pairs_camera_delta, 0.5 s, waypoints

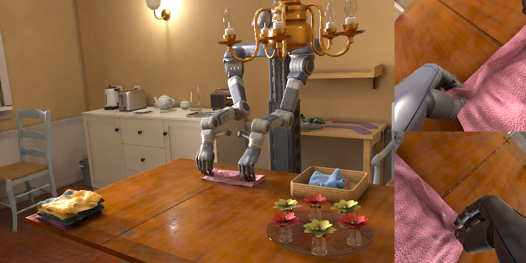R 64 196 1918, 15 94 31, -38 35 -86, 0, tips 14 47 121, 22 59 126, 2 57 124, -13 52 122, -28 54 110. L 228 208 1798, 16 94 31, 70 -33 64, 0, tips 15 -49 120, 21 -61 126, 4 -57 125, -12 -52 122, -28 -54 109. Base. Camera 1362, -7 -98 -19

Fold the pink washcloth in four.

R: position x=-1 y=+6 z=-1 rotation rx=+0.1 ry=+0.1 rz=-0.2 thumb thumb_x=+7 thumb_y=+32 thumb_z=-21 index index_x=-3 index_y=-26 index_z=-13 middle middle_x=+2 middle_y=-11 middle_z=-5 ring ring_x=+0 ring_y=+0 ring_z=+0 little little_x=+0 little_y=+1 little_z=+0 | L: position x=-1 y=+6 z=-1 rotation rx=+0.0 ry=+0.0 rz=-0.1 thumb thumb_x=+6 thumb_y=-32 thumb_z=-21 index index_x=-1 index_y=+27 index_z=-13 middle middle_x=+1 middle_y=+12 middle_z=-6 ring ring_x=+0 ring_y=-1 ring_z=+0 little little_x=+0 little_y=+0 little_z=+0 | base forward=+0 left=-1 turn_left=+0.0
